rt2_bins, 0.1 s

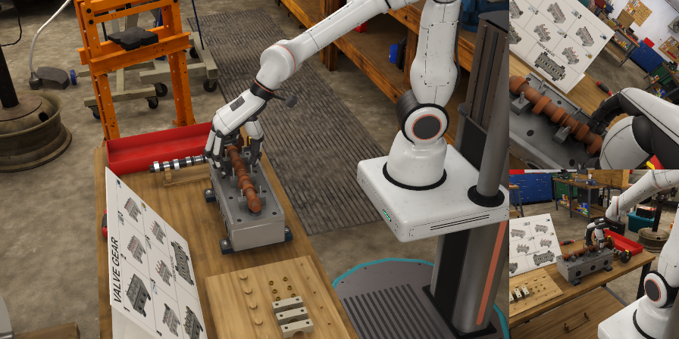R 538 -63 131, 0 0 -100, 100 4 0, 54, tips 21 28 176, 34 104 178, 9 104 178, -14 57 94, -30 56 84. Base. Camera 758 1172 958, -17 -81 -56, -97 24 -5

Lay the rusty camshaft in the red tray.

0 128 128 128 128 128 128 156 128 130 128 128 126 128 128 126 127 128 128 128 128 128 128 128 128 128
